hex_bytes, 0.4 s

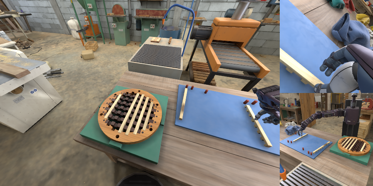R 649 473 277, 0 100 1, 95 0 -32, 23, tips 13 21 105, 20 57 105, 6 57 105, -8 34 55, -18 33 50. Base. Camera 530, 0 70 71, 100 0 0

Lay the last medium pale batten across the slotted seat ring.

7F37FA9067FD7F280FB70800800800800800800800800800800800800800800800800800800
